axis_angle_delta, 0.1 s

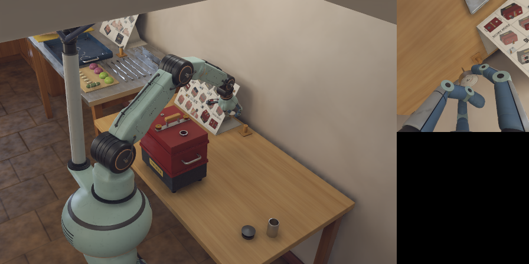R 683 178 225, 34 15 -93, 85 38 38, 40, tips 0 28 103, 25 13 148, -25 13 147. Base. Camera -435 -1064 1301, 49 65 -58, 81 -59 2

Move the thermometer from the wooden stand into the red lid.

position: -0.1 0.0 0.1; rotation: 0.33 -0.94 -0.01 0.1; gripper: 2.6; thumb: 0.0 0.0 -0.1; index: -1.2 -0.3 -0.4; middle: 1.4 -0.2 -0.4
base: -4.6 -1.8 0.1
